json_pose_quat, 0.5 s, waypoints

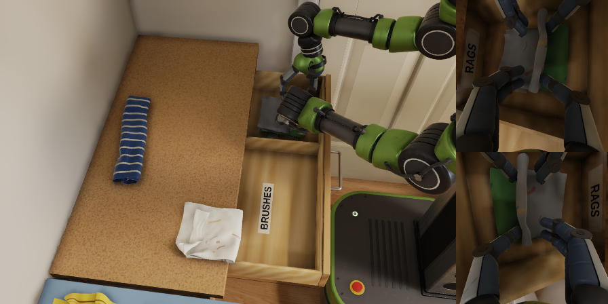R 426 -267 702, 35 38 -86, 93 -1 37, 27, tips 0 -23 145, 12 21 147, -12 21 147. L 426 -176 702, 32 -53 -79, -93 0 -37, 24, tips 0 21 145, 12 -20 147, -12 -20 147. Base. Camera 464 633 1697, 10 -56 -82, -99 -14 -3
{"right": {"position": [0.426, -0.267, 0.702], "rotation": [0.001, -0.658, -0.704, -0.266], "gripper": 0.027, "thumb": [0.000, -0.023, 0.145], "index": [0.012, 0.021, 0.147], "middle": [-0.012, 0.021, 0.147]}, "left": {"position": [0.426, -0.176, 0.702], "rotation": [0.063, 0.629, -0.705, 0.322], "gripper": 0.024, "thumb": [0.000, 0.021, 0.145], "index": [0.012, -0.020, 0.147], "middle": [-0.012, -0.020, 0.147]}, "base": [0.000, 0.000, 0.000]}

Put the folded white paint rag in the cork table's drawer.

{"right": {"position": [0.429, -0.268, 0.796], "rotation": [-0.073, -0.625, -0.702, -0.333]}, "left": {"position": [0.429, -0.176, 0.797], "rotation": [-0.010, 0.592, -0.708, 0.384], "index": [0.012, -0.021, 0.147], "middle": [-0.012, -0.021, 0.147]}}
